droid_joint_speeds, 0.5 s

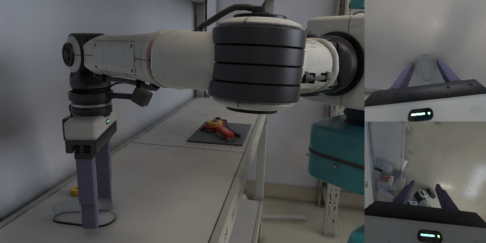R joints -1 108 9 117 -71 89 -103, 344 -409 97, 0 0 -100, -75 -66 0, 71. L joints 82 122 -82 114 -86 90 46, 200 575 21, 0 0 -100, -81 59 0, 78. Torso joints 218. Base. Camera -338 762 303, 81 -54 -23, -56 -83 0

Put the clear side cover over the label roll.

[0.00, 0.00, 0.00, 0.00, 0.00, 0.00, 0.00, 0.44, 0.00, 0.00, 0.01, 0.00, 0.01, 0.01, 0.00, 0.63, 0.000, 0.000, 0.000, 0.000]
